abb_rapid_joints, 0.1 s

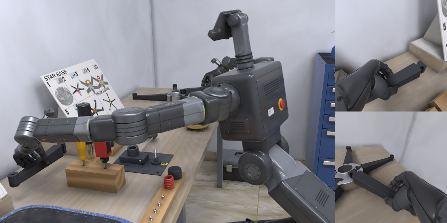R joints 96 70 -89 51 117 -44 2, 620 -598 67, 23 40 -89, 91 -42 4, 23, tips 17 28 124, 20 67 126, 4 65 126, -13 62 121, -28 60 110. L joints 111 78 -105 50 134 -58 -18, 541 618 91, 10 -46 -88, -98 -21 0, 26, tips 16 -26 124, 20 -68 126, 4 -67 125, -13 -65 121, -28 -64 109. Torso joints 157. Base. Camera -448 1118 591, 60 -74 -32, -79 -62 -4
T_ROB_R: MoveAbsJ [95.9,70.2,-88.8,50.6,117.4,-44.5,2.2], vmax, fine, tool0;
T_ROB_R: g_MoveTo 22.9;
T_ROB_R: Set_thumb [16.8,27.8,123.7];
T_ROB_R: Set_index [20.1,66.8,125.8];
T_ROB_R: Set_middle [4.3,64.5,125.7];
T_ROB_R: Set_ring [-12.9,61.6,121.1];
T_ROB_R: Set_little [-28.0,60.3,109.6];
T_ROB_L: MoveAbsJ [110.9,77.6,-105.3,50.1,133.7,-58.5,-18.5], vmax, fine, tool0;
T_ROB_L: g_MoveTo 26.5;
T_ROB_L: Set_thumb [15.9,-26.2,124.0];
T_ROB_L: Set_index [20.2,-68.4,125.6];
T_ROB_L: Set_middle [3.9,-66.9,124.8];
T_ROB_L: Set_ring [-12.7,-64.8,121.4];
T_ROB_L: Set_little [-28.0,-64.3,109.3];
Set_torso [157.5];
Set_base [0.0,0.0,0.0];

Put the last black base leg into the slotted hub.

T_ROB_R: MoveAbsJ [94.5,70.7,-88.6,51.8,117.6,-42.5,1.9], vmax, fine, tool0;
T_ROB_R: g_MoveTo 8.1;
T_ROB_R: Set_thumb [18.2,58.0,111.5];
T_ROB_R: Set_index [20.0,52.5,121.5];
T_ROB_R: Set_middle [4.8,53.1,120.8];
T_ROB_R: Set_ring [-12.4,57.3,119.6];
T_ROB_R: Set_little [-27.9,60.2,109.6];
T_ROB_L: MoveAbsJ [110.9,77.6,-105.2,50.1,133.6,-58.6,-18.5], vmax, fine, tool0;
T_ROB_L: g_MoveTo 11.9;
T_ROB_L: Set_thumb [19.0,-58.1,111.1];
T_ROB_L: Set_index [20.4,-52.3,121.3];
T_ROB_L: Set_middle [4.7,-58.8,122.0];
T_ROB_L: Set_ring [-12.3,-59.8,119.8];
T_ROB_L: Set_little [-27.9,-65.0,109.3];
Set_base [0.1,-0.1,0.0];
